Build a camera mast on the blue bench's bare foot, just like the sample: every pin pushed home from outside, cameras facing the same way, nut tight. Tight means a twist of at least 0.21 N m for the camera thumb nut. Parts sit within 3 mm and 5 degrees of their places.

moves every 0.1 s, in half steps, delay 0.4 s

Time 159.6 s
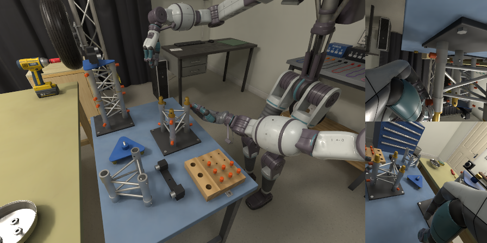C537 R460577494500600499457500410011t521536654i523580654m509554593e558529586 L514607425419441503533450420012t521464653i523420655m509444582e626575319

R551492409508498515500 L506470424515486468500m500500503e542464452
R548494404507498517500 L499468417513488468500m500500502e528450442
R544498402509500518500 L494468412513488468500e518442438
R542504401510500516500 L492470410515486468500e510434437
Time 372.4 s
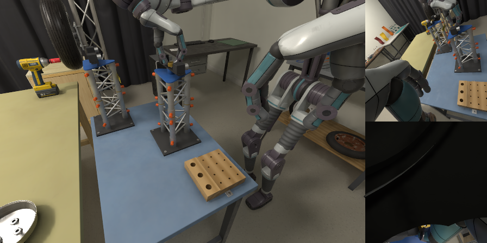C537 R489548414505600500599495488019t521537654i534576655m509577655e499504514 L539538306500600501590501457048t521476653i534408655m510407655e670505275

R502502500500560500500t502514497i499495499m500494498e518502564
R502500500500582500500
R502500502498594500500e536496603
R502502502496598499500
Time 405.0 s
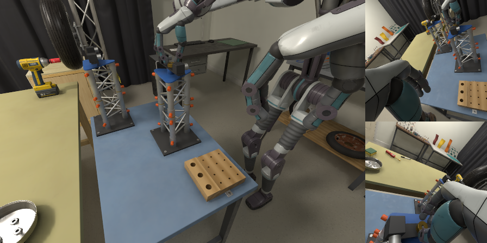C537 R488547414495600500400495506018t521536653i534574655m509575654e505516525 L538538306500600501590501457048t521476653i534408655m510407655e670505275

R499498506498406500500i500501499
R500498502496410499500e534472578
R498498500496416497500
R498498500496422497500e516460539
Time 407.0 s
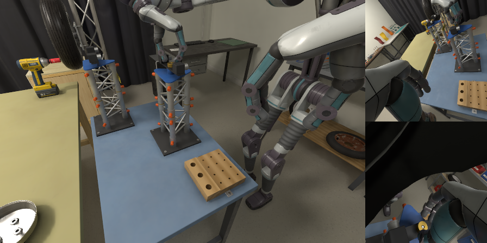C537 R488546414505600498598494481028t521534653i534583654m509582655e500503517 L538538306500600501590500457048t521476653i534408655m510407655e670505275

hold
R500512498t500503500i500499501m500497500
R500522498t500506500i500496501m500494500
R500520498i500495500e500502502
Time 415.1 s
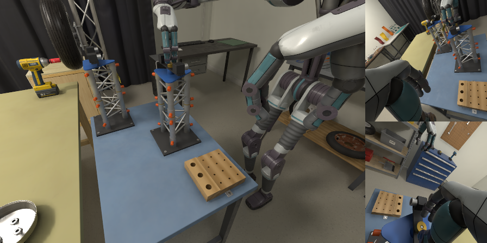C537 R489546414501600495510495401028t521533653i534582654m509582655e513500551 L539538306500600501590501457048t521476653i534408655m510407655e670505275

R500502498502394498500e458500386
R498500498502400498500
R500500498504418499500
R502498498504442501500
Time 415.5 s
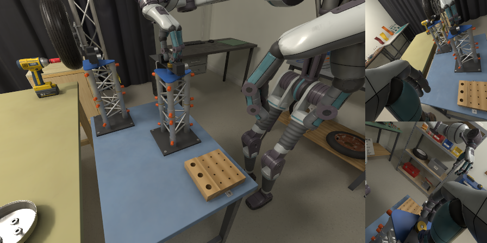C537 R489546414504600495569494427028t521533653i534582654m509582655e507504538 L539538306500600501590500457048t521476653i534408655m510407655e670505275

R502500500504470501500
R500500502504490501500
hold
R500500500
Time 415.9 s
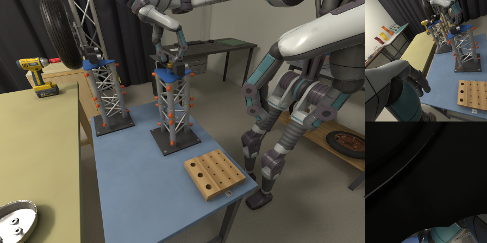C537 R488546414506600498599494486028t521533653i534582654m509582655e500504517 L538538306500600501590500457048t521476653i534408655m510407655e670506275

R502506498t500503500i500498500m500497500e500494500
R502516498t500505500i500496500m500495500
R502520500i500496500m500495500
R502518500t500504500i500495500m500495500
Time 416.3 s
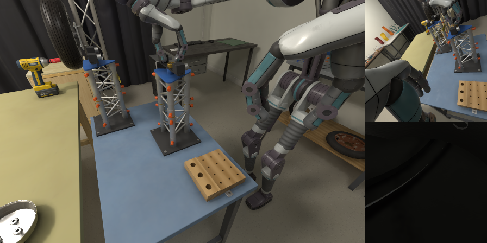C537 R488545414506600500600494494028t521533653i534582654m509582655e499504512 L539538306500600501590501457048t521476653i534408655m510407655e670505275

R500508500500502500500t500499500i500495500m500495500
R502504500500504500500i500495500m500499500
R502504500500508500500t501502500i499500500m500499500
R500504500500510500500t501508498i499500499m500498498
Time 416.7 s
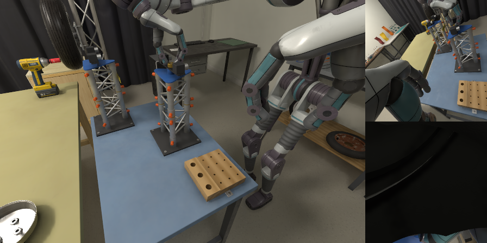C537 R489548414506600500600494494021t521536653i534578654m509577655e499504512 L539538306500600501590501457048t521476653i534408655m510407655e670505275

R500504500500516500500t502513497i499498499m500495498
R500502500500534500500t502515497i500496499
R502500500500556500500m499494498e515502559
R502502502498578500500t501513497i499495499
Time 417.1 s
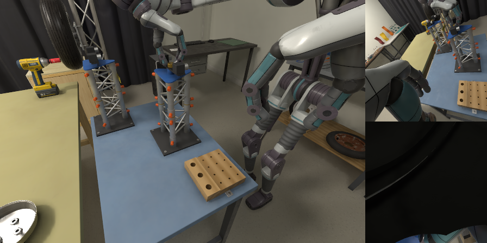C537 R489549414505600500599495489020t521534654i534575655m509576655e499505513 L539538306500600501590501457048t521476653i534408655m510407655e670505275

R502502502498594500500e532500604
R502502502498600500500i499495498
R502502500498598500500
R502500500496590501500e539484587
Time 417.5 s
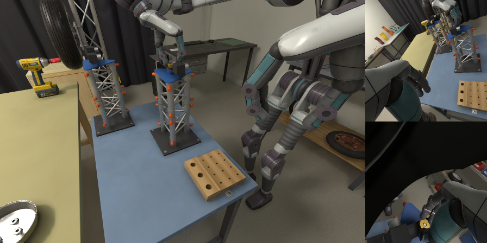C537 R489549414505600500591495459017t521537653i534575655m509575654e501505520 L538538306500600501590501457048t521476653i534408655m510407655e670505275

R502500500496582501500
R502500498496576501500t504512497
R502500498496570501500
R502500498498568502500e518506525
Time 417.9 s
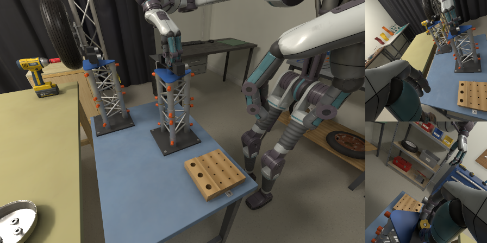C537 R489549414503600498540497409016t519538653i534575654m508575654e508504541 L539538306499600501590501457048t521476653i534408655m510407655e670505275

R502500498498570502500e515544508
R500502498498574502500e511566496
R500502498498578502500
R500500498500584502500
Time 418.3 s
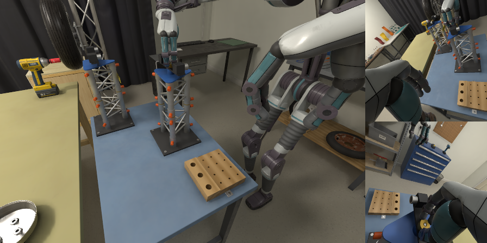C537 R489549414501600496486496401016t520538653i534575654m508575654e513500552 L539538306500600501590501457048t521476653i534408655m510407655e670505275

R501502496502590502500
R499502496502580502500
R498500498502564502500
R500500498502540502500
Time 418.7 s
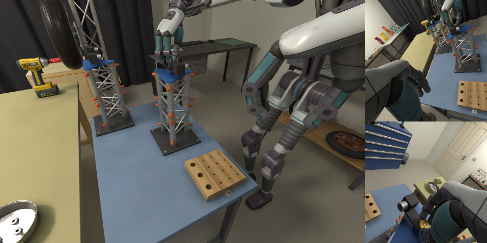C537 R489550414498600496429496430016t520538653i534575654m508574654e514512549 L539538306499600501590501457048t521476653i534408655m510407655e670505275

hold
hold
hold
hold
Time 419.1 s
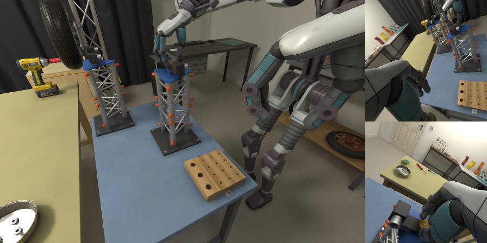C537 R489550414496600497405496468016t520538653i534575654m508574654e510516539 L539538306500600501590501457048t521476653i534408655m510407655e670506275

hold
hold
hold
hold
hold
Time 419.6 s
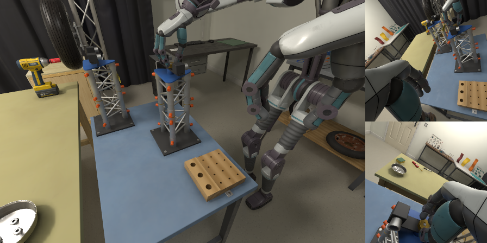C537 R489550414495600498404495471016t520538653i534575654m508574654e509517537 L539538306500600501590501457048t521476653i534408655m510407655e670505275

hold
Rt504512497i498495499m500496499
hold
hold
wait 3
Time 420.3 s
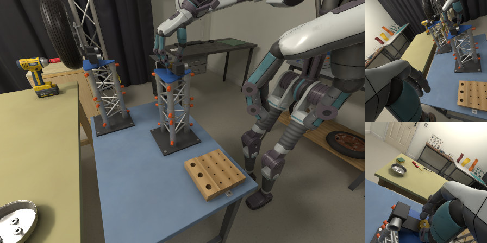C537 R489550414495600498404495471016t520538653i534575654m508574654e509517536 L539538306500600501590501457048t521476653i534408655m510407655e670505275

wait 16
Rt503508498i499496499m500498499
R496500497t501502500i500499500m500499500
R496496497t500499500i500501500m500501500
R498490500
R500484500i500502500m500502500
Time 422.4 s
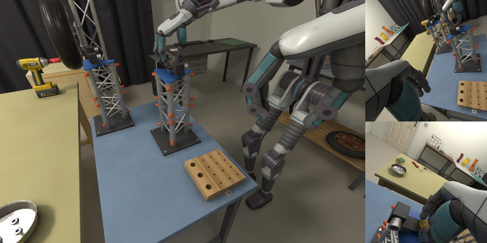C537 R489549414495600498404495471016t520538653i533575655m508574654e509517536 L539538306500600501590501457048t521476653i534408655m510407655e670505275

R498484500500498500500t500500499e498484502
R500490500500478500500t500497500i500505500m500506500
R500496500500456500500i500505500m500506500
R499502504500434498500t501498500
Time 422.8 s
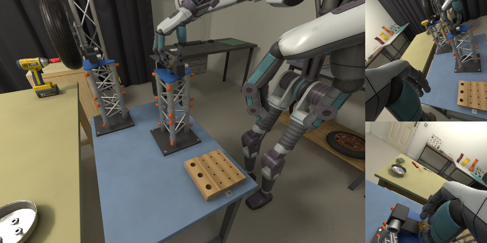C537 R488548414495600498404495471019t520536653i533576655m508575654e509517536 L539538306500600501590501457048t521476653i534408655m510407655e670505275

R499500504498416498500m501502500
R500498502498414500500t501500500e523462560
R500498500496420499500e509438544
R498498500496424497500e501434529
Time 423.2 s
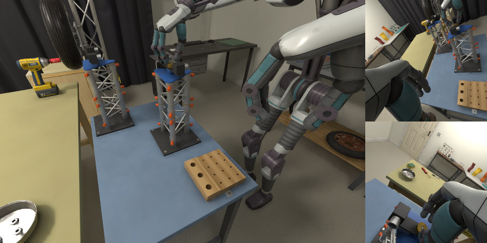C537 R489547414496600498418496444027t520534653i534582655m508581655e512513544 L539538306500600501590501457048t521476653i534408655m510407655e670505275

R496498501496428497500
R496498501498430498500
R498502502498430498500
R498502500498426498500e482510463
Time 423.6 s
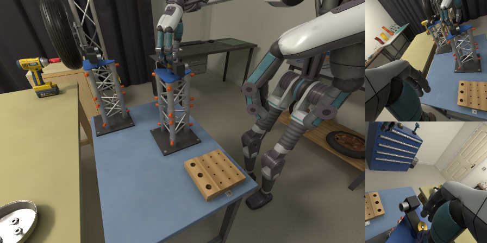C537 R489546414498600496459496409028t521534653i534582655m509582655e514505552 L539538306500600501590501457048t521476653i534408655m510407655e670505275

R498502500501422496500
R498500498502416498500
R500504498502406498500
R500502498502398498500e458506396
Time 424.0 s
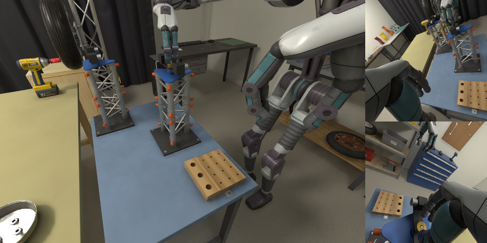C537 R489546414500600495511495401028t521534653i534582655m509582655e513501551 L539538306500600501590501457048t521476653i534408655m510407655e670505275

R500500498502396498500
R500498498502402498500
R500500498504420499500e474490409
R500500498504444501500
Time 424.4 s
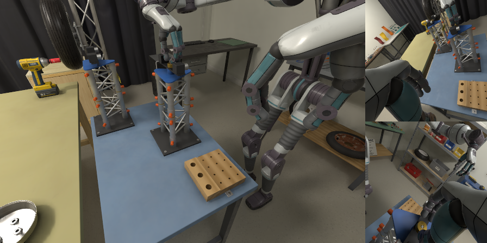C537 R489546414503600496570495429028t521534653i534582655m509582655e506505537 L539538306500600501590500457048t521476653i534408655m510407655e670506275

R500498500504472501500
hold
hold
hold
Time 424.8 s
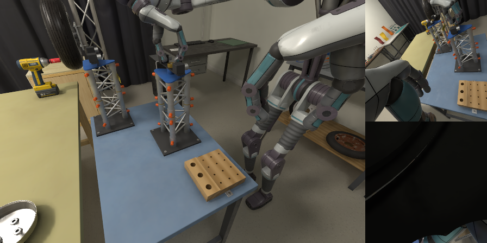C537 R488546414506600498599494487028t521534653i534582655m509582655e500505516 L538538306500600501590500457048t521476653i534408655m510407655e670506275

R500514498t500503500i500497500m500497500
R502524498t500505500i500495500m500495500
R502520500i500495500m500495500
R500508502t500499500i500494500m500495500
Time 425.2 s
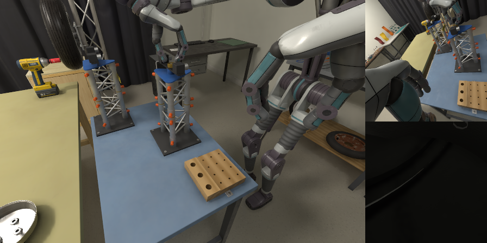C537 R488546414506600500600494494028t521534653i534582655m509582655e499504512 L539538306500600501590501457048t521476653i534408655m510407655e670505275

R502504502500504500500i500494500m500495500
R502502500500508500500i500499500m500495500
R500500500500510500500t501506499i500499499m500499499
R498502500500514500500t502512498i499498499m499499499
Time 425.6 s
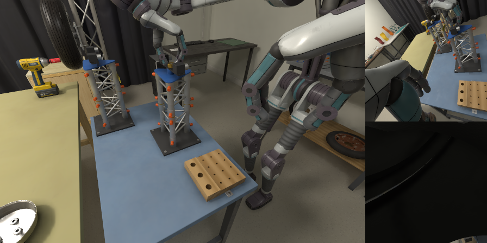C537 R489549414506600500600494494020t521536653i534578655m509577655e499505512 L538538306500600501590501457048t521476653i534408655m510407655e670505275

R498502500500530500500i499497499
R500500502500550500500t501509498e513500555
R502500502500574500500t501508498i499495498m500497498
R502500502498592500500t501509497e532500602
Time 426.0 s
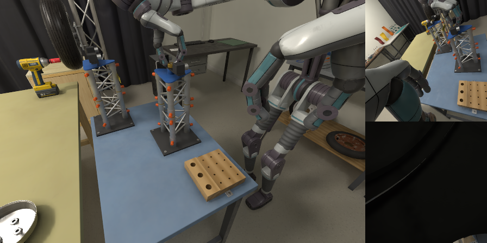C537 R489549414506600500599494488020t521534653i534576655m509575655e499506513 L539538306500600501590501457048t521476653i534408655m510407655e670505275

R502500502498600502500t501511497i499494498m500496498
R502500502498600502500t502512497
R502500500496592499500e538486589
R502500500496582501500
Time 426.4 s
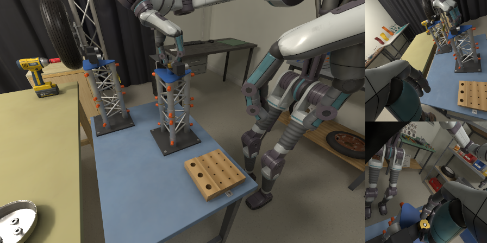C537 R489549414505600499584496446018t521536653i534576655m509575654e502506524 L538538306500600501590501457048t521476653i534408655m510407655e670505275

R500498500496576501500
R500498500496572501500
R502500498498568502500
R502500498498568502500e516536513
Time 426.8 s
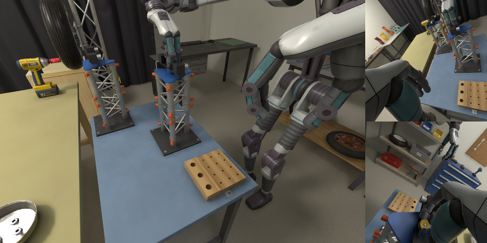C537 R489550414502600497521497402018t520537653i534576654m509575654e511503547 L539538306499600501590501457048t521476653i534408655m510407655e670505275

R500500500498572502500e515570496
R500500500500578502500
R500500498502584502500
R500500498502588502500
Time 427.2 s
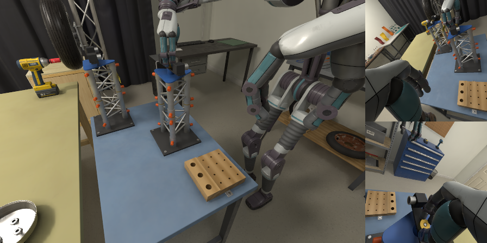C537 R489550414500600496469496405018t520537653i534576655m509575654e515504553 L539538306499600501590501457048t521476653i534408655m510407655e670505275

R500500498502582502500
R500500498502568502500
R500498498502544502500
R498498500502520502500
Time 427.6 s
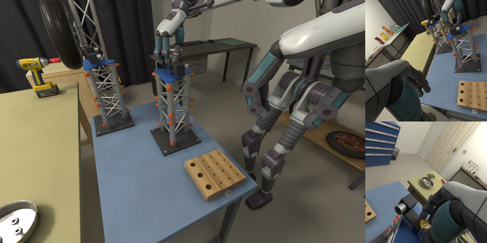C537 R489550414498600496425496434018t521537653i534576655m509575654e514512549 L539538306500600501590501457048t521476653i534408655m510407655e670505275

hold
R500500500
Rt502511498
Rt502508498m500498499
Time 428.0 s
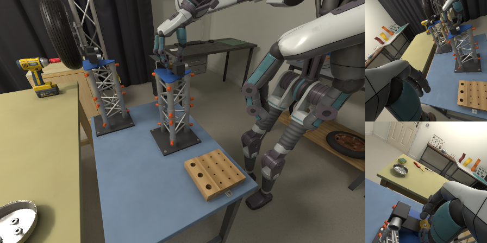C537 R489550414496600497404496471018t520537653i534576655m509575654e510518538 L538538306500600501590501457048t521476653i534408655m510407655e670506275

Ri499495498
hold
Ri499495499
hold
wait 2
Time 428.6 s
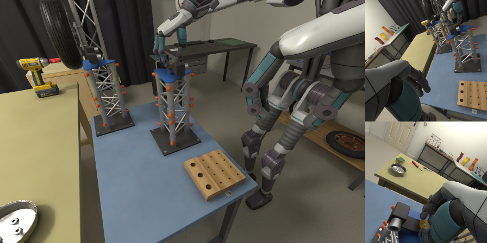C537 R489550414496600498404495472018t521536653i533576654m509575654e510518536 L539538306500600501590501457048t521476653i534408655m510407655e670505275

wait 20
Rt501506499i500496499m500499500
R498498500t500502500i500499500
R498494500t500499500i500501500m500501500
R498488500
R500484500t500499500i500502500m500502500
R500484500502496500500t500499500i500502500m500502500
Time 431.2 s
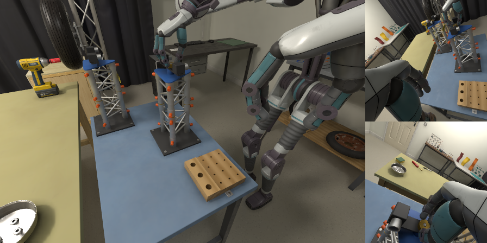C537 R489550414496600498404495472018t521536653i534576655m509575654e510518536 L539538306500600501590501457048t521476653i534408655m510407655e670505275

R500490500502478500500t500497500i500506500m500506500
R500496500500456500500t501498500i500505500e517480547
R500500502498432500500t501500500
R500500502498416498500i500501500
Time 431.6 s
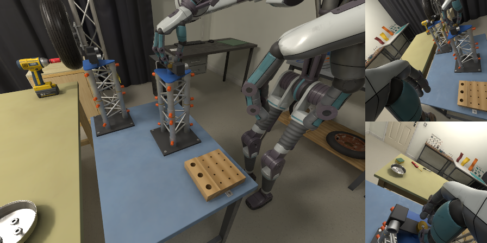C537 R489547414496600498404495471021t521535653i534577655m509576654e509517536 L539538306500600501590501457048t521476653i534408655m510407655e670505275

R499502504498416498500e523466558
R498500502496420499500e511440546
R498498500496424497500e501434529
R498498500496428497500
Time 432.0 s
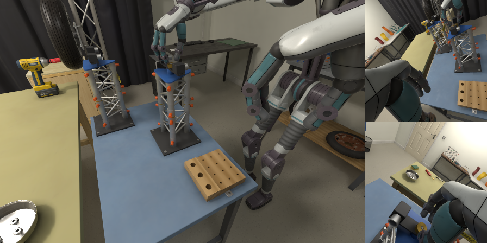C537 R489546413496600498418495443028t521533653i534582655m509581654e512513544 L539538306499600501590501457048t521476653i534408655m510407655e670505275

R496498499496430497500
R498502502498430498500e487502478
R496500501498426498500
R498498500500422498500
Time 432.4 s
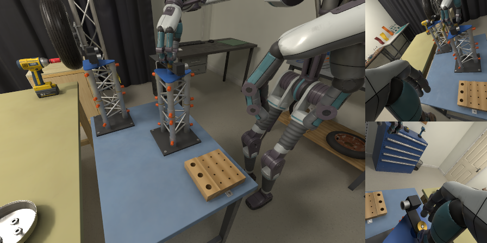C537 R489546414498600497465496406027t521534653i534582655m509582654e514503553 L539538306500600501590501457048t521476653i534408655m510407655e670505275

R500502498502416498500
R498502498502406498500
R498502498503398496500e458506396
R500500498502396498500
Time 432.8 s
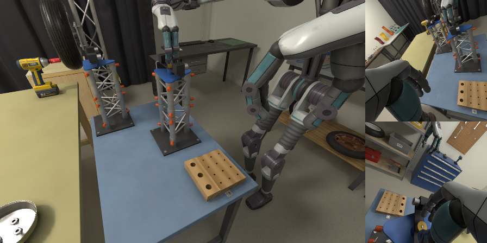C537 R489546414501600495526495404027t521534653i534582655m509582654e510504546 L539538306500600501590501457048t521476653i534408655m510407655e670505275

R500498498502402498500
R500500498504420499500e474490409
R500500498504446501500
R500498500504474501500
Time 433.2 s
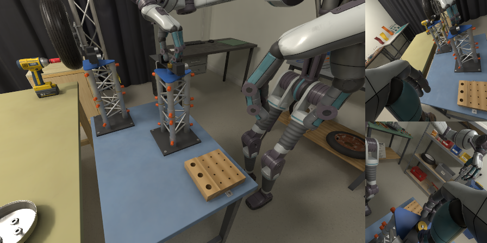C537 R489546414504600496577494437027t521534653i534582655m509582654e504506531 L539538306500600501590500457048t521476653i534408655m510407655e670506275

hold
R500502500502498500500
R500502500
hold
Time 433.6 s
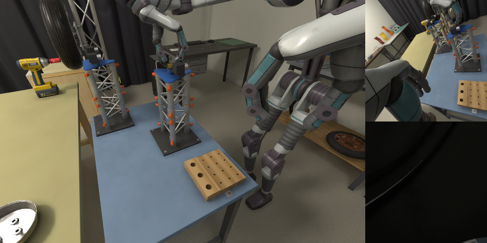C537 R488546414506600499599494490027t521534653i534582655m509582654e499505514 L539538306500600501590501457048t521476653i534408655m510407655e670506275

R500504500t500503500i500496500m500498501
R502514500t500505500i500494500m500496501
R502520500i500494500
R502516500t500504500i500494500m500494500
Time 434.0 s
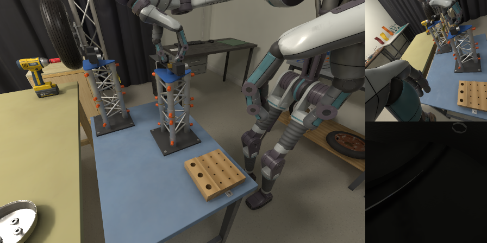C537 R488546414506600500600495494027t521534653i534582655m509582654e499505512 L539538306500600501590501457048t521476653i534408655m510407655e670505275

R500508500500502500500t500499500i500494500m500494500
R502508498500506500500i500494499m500494499
R502506498500508500500i500493499m500499499
R500504500500510500500t500505499i500498499m500498499
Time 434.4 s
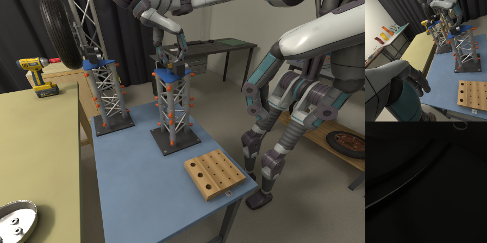C537 R489548414506600500600494494020t521538653i534577655m509579655e499506512 L539538306500600501590501457048t521476653i534408655m510407655e670505275

R498504500500518498500t501509498i499499499m500498499
R498504500500536498500m500497499e508500536
R500504500500558500500
R502504500500580502500
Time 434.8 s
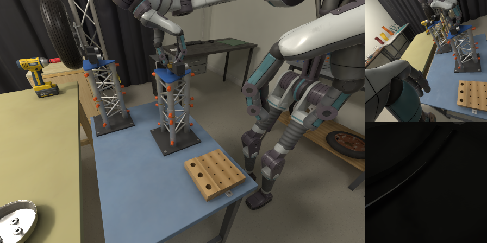C537 R489549414505600500599495490017t521535653i534571655m509574655e499507513 L539538306500600501590501457048t521476653i534408655m510407655e670506275

R502504502498594500500e534502605
R500502502496600499500
R500502502496598499500
R500502500496590501500e539486585
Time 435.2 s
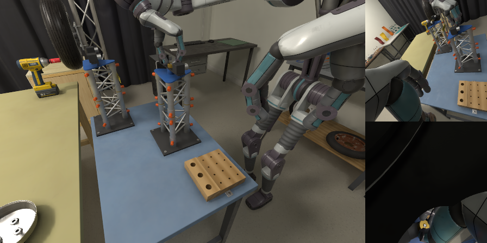C537 R489549414505600500593495464016t521537653i534573654m509574654e501507520 L538538306500600501590501457048t521476653i534408655m510407655e670505275

R500502500496582501500
R502502500496576499500
R502502500498572500500
R500502500498570502500e516512525
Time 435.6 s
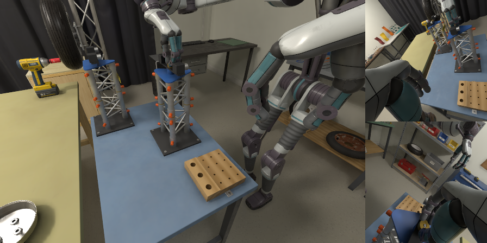C537 R489549414503600497546496412016t521537653i534573654m509574654e508506541 L539538306499600501590501457048t521476653i534408655m510407655e670505275

R502504500498572502500e517554507
R500504500500576502500e512568490
R500504500500580502500
R500504500500586502500
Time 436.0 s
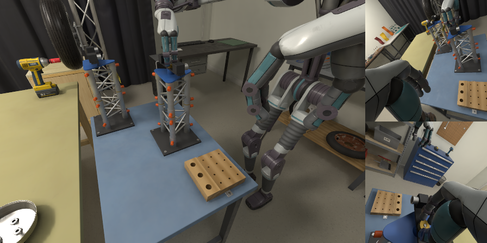C537 R489549414501600496490496401016t521537653i534573654m509575655e514502552 L539538306500600501590501457048t521476653i534408655m510407655e670505275

R500504500502588502500
R500502500502578502500
R498502500502562502500
R500502500502534500500e482508459
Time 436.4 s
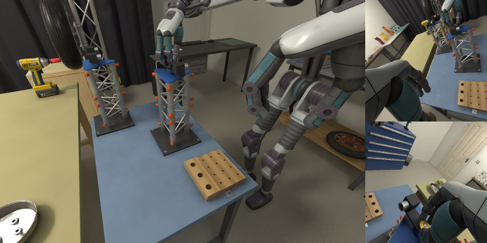C537 R489549414499600496438496421016t521538653i534573654m509575655e516513551 L539538306499600501590501457048t521476653i534408655m510407655e670505275

R500502502504512501500
hold
Rt505506499i499497500
hold
